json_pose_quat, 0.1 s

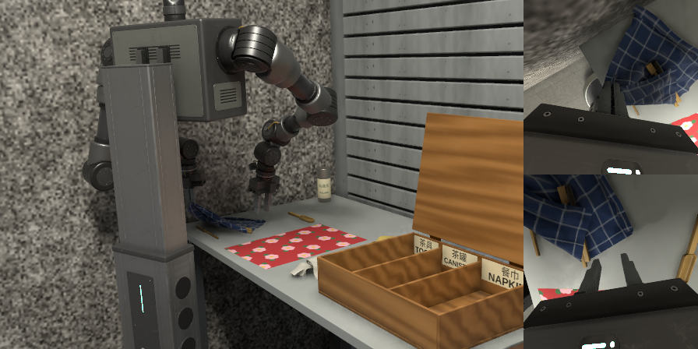R 427 12 71, 3 21 -98, 99 -17 0, 36. L 306 233 97, 10 5 -99, 42 -91 0, 3. Base. Camera -1255 -1229 639, 79 58 -21, 58 -81 -6
{"right": {"position": [0.427, 0.012, 0.071], "rotation": [0.069, -0.759, -0.642, -0.079], "gripper": 0.036}, "left": {"position": [0.306, 0.233, 0.097], "rotation": [0.012, -0.975, -0.213, -0.054], "gripper": 0.003}, "base": [0.000, 0.000, 0.000]}

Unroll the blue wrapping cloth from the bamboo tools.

{"right": {"position": [0.446, 0.025, 0.065], "rotation": [0.074, -0.733, -0.671, -0.082]}, "left": {"position": [0.306, 0.234, 0.097], "gripper": 0.006}}
